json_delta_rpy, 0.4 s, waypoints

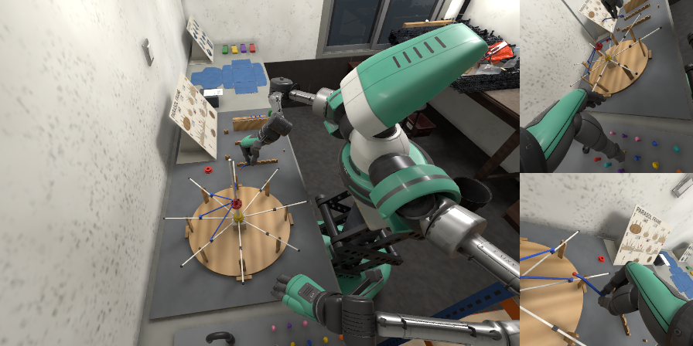R 451 -156 178, 5 5 -100, 76 -65 1, 0, tips 15 36 125, 17 50 125, 7 44 68, -10 41 61, -21 40 55. L 379 349 177, 0 1 -100, -57 82 1, 96, tips 15 12 123, 21 -106 124, 4 -106 125, -12 -107 122, -28 -104 102. Base. Camera 494 516 826, -8 -68 -73, -99 14 -2

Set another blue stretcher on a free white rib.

{"right": {"position": {"x": 2.2, "y": 99.5, "z": -17.2}, "rotation": {"roll": -0.3, "pitch": -2.3, "yaw": -6.9}, "thumb": {"thumb_x": 0.8, "thumb_y": 6.1, "thumb_z": -1.7}, "index": {"index_x": 0.1, "index_y": -0.1, "index_z": -1.0}, "middle": {"middle_x": 0.0, "middle_y": 0.0, "middle_z": -0.1}, "ring": {"ring_x": -0.1, "ring_y": 0.2, "ring_z": -0.1}, "little": {"little_x": 0.4, "little_y": 0.0, "little_z": -0.1}}, "left": {"position": {"x": -0.6, "y": 0.0, "z": -0.3}, "rotation": {"roll": -0.1, "pitch": 0.0, "yaw": 0.0}}, "base": {"forward": -0.1, "left": 0.1, "turn_left": 0.0}}
